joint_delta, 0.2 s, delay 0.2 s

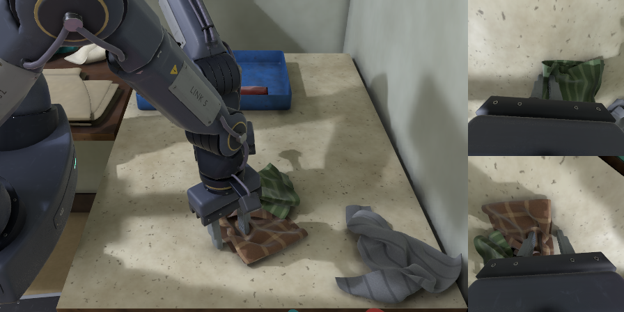R joints -4 46 5 108 -45 31 -70, 460 -125 17, 9 5 -99, -89 -45 -10, 44. L joints -3 58 25 98 -61 44 -26, 472 11 16, 10 -9 -99, 99 -6 10, 11. Torso joints 489. Base. Camera 398 -712 611, 9 80 -59, 99 -11 0

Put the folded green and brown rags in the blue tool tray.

R499508497497497495503500 L501503499498500499498496
